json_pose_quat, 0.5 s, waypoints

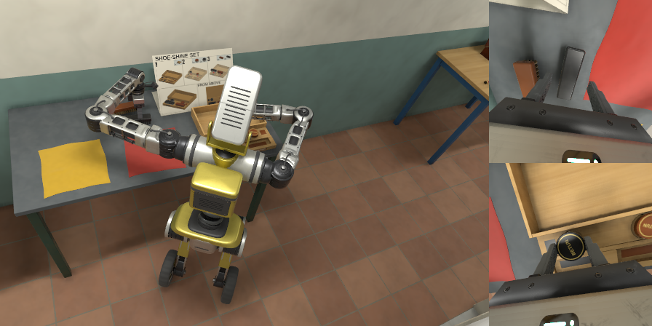R 373 58 93, 25 18 -95, 57 -82 -1, 52. L 362 483 85, 0 -1 -100, -87 -49 1, 68. Base. Camera -816 -78 1337, 64 0 -77, 20 -96 17
{"right": {"position": [0.373, 0.058, 0.093], "rotation": [0.049, -0.942, -0.297, -0.147], "gripper": 0.052}, "left": {"position": [0.362, 0.483, 0.085], "rotation": [0.004, 0.862, -0.506, 0.001], "gripper": 0.068}, "base": [0.000, 0.000, 0.000]}

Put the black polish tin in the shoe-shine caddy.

{"right": {"position": [0.373, 0.059, 0.070], "gripper": 0.044}, "left": {"position": [0.363, 0.482, 0.085], "rotation": [0.002, 0.862, -0.506, 0.001]}}
